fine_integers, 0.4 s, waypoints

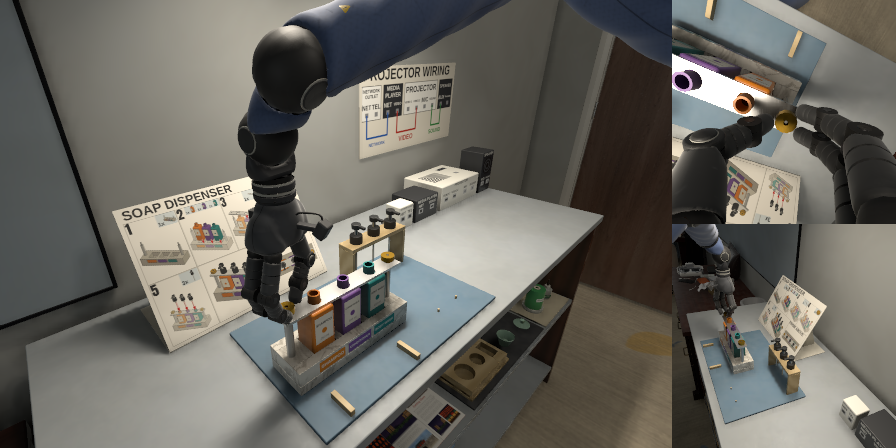R 604 375 991, 0 0 -100, -47 88 0, 24, tips 0 -24 176, 15 23 178, -15 23 178. Base. Camera 165 552 1341, 77 -48 -42, -54 -84 -3
60395,37455,99146,7633,-30453,15,2400,0,-2355,17603,1517,2330,17782,-1517,2261,17787,0,0,0

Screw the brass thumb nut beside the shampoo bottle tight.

60525,37593,99145,18108,-25623,51,2717,0,-2562,17603,1517,2430,17782,-1517,2380,17786,1,19,1
